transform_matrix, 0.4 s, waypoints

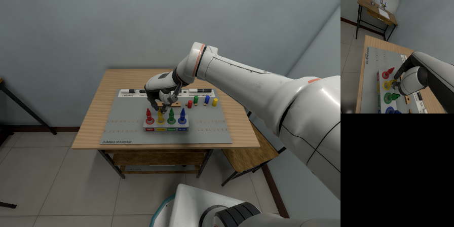R 403 326 961, 0 1 -100, 33 95 1, 0, tips 21 52 176, 23 82 178, 9 64 89, -14 61 80, -31 59 73. Camera 14 177 1435, 61 16 -77, 26 -97 0
matrix: -0.945 0.326 0.004 0.403 0.326 0.945 0.013 0.326 0.000 0.014 -1.000 0.961; gripper: 0.000; thumb: 0.021 0.052 0.176; index: 0.023 0.082 0.178; middle: 0.009 0.064 0.089; ring: -0.014 0.061 0.080; little: -0.031 0.059 0.073

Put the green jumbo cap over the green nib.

matrix: -0.945 0.326 0.005 0.404 0.326 0.945 0.013 0.326 -0.001 0.014 -1.000 0.968; gripper: 0.004; thumb: 0.022 0.048 0.176; index: 0.022 0.084 0.178; middle: 0.009 0.061 0.099; ring: -0.014 0.058 0.088; little: -0.031 0.058 0.078
